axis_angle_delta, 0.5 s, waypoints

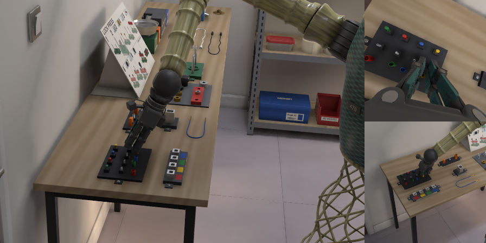R 780 -312 47, 40 -15 -91, -35 -94 0, 12. Base. Camera 1312 1313 962, -35 -83 -44, -93 37 5

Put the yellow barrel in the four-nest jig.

position: -2.0 3.4 3.5; rotation: -0.35 0.01 0.94 0.3; gripper: 0.8
base: 0.1 0.0 0.0
